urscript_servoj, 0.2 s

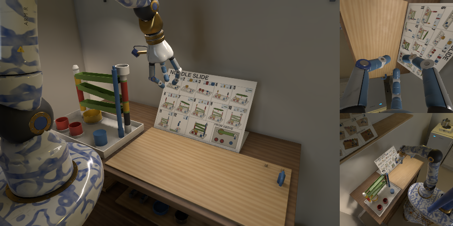R joints -4 6 -16 112 -1 44 11, 497 -101 307, 29 -10 -95, 88 -37 31, 31, tips 0 -23 146, 21 12 147, -20 12 146. Torso joints 572. Base. Camera -151 -484 554, 78 45 -44, 50 -87 0
servoj([-0.0654, 0.0960, -0.2879, 1.9619, -0.0135, 0.7728, 0.1871])
rq_move(199)
set_thumb([0.000, -0.023, 0.146])
set_index([0.021, 0.012, 0.147])
set_middle([-0.020, 0.012, 0.146])
set_torso([0.572])
set_base([0.000, 0.000, 0.0000])

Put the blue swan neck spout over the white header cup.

servoj([0.0180, 0.1689, -0.3361, 1.9199, 0.0326, 0.7487, 0.1204])
